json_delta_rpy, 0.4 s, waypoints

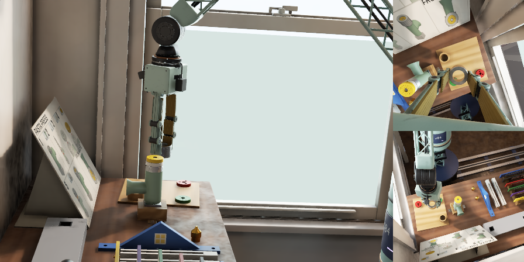R 782 -226 166, 0 0 -100, -53 -85 0, 57. Camera 887 1665 674, -10 -97 -24, -99 9 7

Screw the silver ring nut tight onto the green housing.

{"arm": {"position": {"x": 22.4, "y": 134.8, "z": 71.9}, "rotation": {"roll": 0.2, "pitch": 0.2, "yaw": 11.6}, "grip": 0.27}}
